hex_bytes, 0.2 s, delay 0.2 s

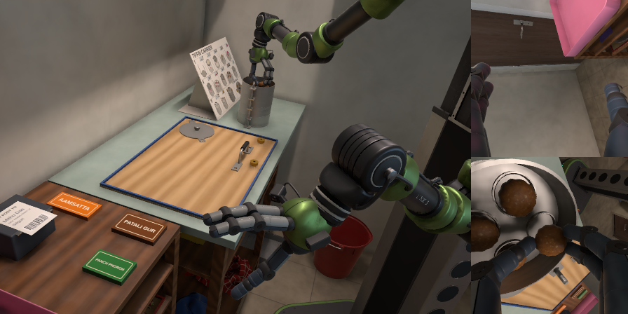R 169 477 1494, 24 85 -48, 62 -51 -60, 30, tips 0 -24 145, 12 23 146, -12 24 147. L 37 369 368, -87 34 -36, 31 94 13, 126, tips 0 75 145, 12 -74 147, -12 -74 147. Base. Camera 663, 6 49 87, 99 -12 0

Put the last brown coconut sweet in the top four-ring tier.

8007F081C800800800E038007BE81A80083281580083F818800800800800800800000800800800800800800800800800800800800
